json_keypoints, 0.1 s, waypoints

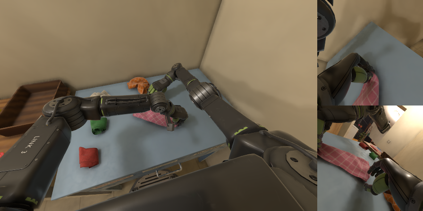R 536 -121 857, -18 42 -89, -35 82 46, 33, tips 15 23 124, 21 71 125, 4 71 126, -13 72 121, -27 74 109. L 341 -191 854, 0 1 -100, 0 100 1, 0, tips 13 -43 124, 22 -51 126, 4 -50 126, -13 -47 122, -28 -48 109. Base. Head -15 52. Camera 97 -21 1374, 59 -16 -79, -26 -97 0
{"right": {"points": [557.2, -171.1, 964.2, 545.3, -142.3, 845.3, 527.0, -98.8, 869.5], "thumb": [14.8, 22.8, 124.5], "index": [21.1, 70.6, 125.0], "middle": [4.2, 70.9, 125.6], "ring": [-12.6, 71.8, 121.4], "little": [-27.4, 73.8, 109.3]}, "left": {"points": [340.5, -192.2, 973.8, 340.5, -181.0, 853.9, 340.6, -201.0, 853.7], "thumb": [12.8, -43.4, 123.7], "index": [22.1, -51.4, 126.0], "middle": [4.5, -50.4, 126.5], "ring": [-12.9, -47.3, 122.0], "little": [-27.9, -48.4, 109.2]}, "base": [0.0, 0.0, 0.000], "head": [-0.263, 0.909]}

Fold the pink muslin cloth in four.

{"right": {"points": [552.8, -164.9, 953.2, 541.1, -136.2, 834.2, 522.8, -92.4, 858.5], "thumb": [15.4, 22.9, 123.7], "middle": [4.2, 72.6, 124.9], "little": [-27.4, 73.7, 109.3]}, "left": {"points": [339.6, -192.3, 974.0, 340.0, -180.7, 854.1, 340.0, -201.2, 853.9], "thumb": [21.9, -84.5, 97.0], "index": [17.3, -22.9, 110.4], "middle": [4.9, -35.2, 117.4], "ring": [-12.9, -48.2, 122.0], "little": [-27.8, -48.4, 109.2]}, "base": [-0.1, -0.2, 0.000], "head": [-0.280, 0.909]}
